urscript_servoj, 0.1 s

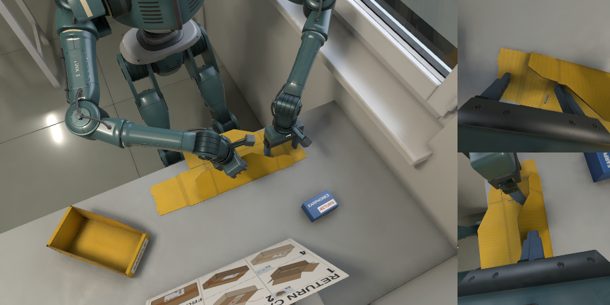R joints 66 23 -78 77 -95 63 -38, 525 -11 65, 5 48 -88, 100 -8 1, 0. L joints 86 26 -115 80 -94 60 51, 524 139 15, 9 -1 -100, -10 -99 0, 90. Torso joints 372. Base. Camera 892 -262 907, -44 24 -87, 51 86 -1
servoj([1.1471, 0.4077, -1.3626, 1.3444, -1.6591, 1.1005, -0.6642]) # right
rq_move(255) # right
servoj([1.4925, 0.4528, -2.0008, 1.3927, -1.6346, 1.0403, 0.8862]) # left
rq_move(46) # left
set_torso([0.372])
set_base([0.000, 0.000, 0.0000])

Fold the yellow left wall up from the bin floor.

servoj([1.1473, 0.4011, -1.3651, 1.3304, -1.6567, 1.1066, -0.6695]) # right
servoj([1.4640, 0.4552, -2.0003, 1.3719, -1.6335, 1.0055, 0.8714]) # left
set_torso([0.371])
set_base([0.000, 0.000, -0.0001])
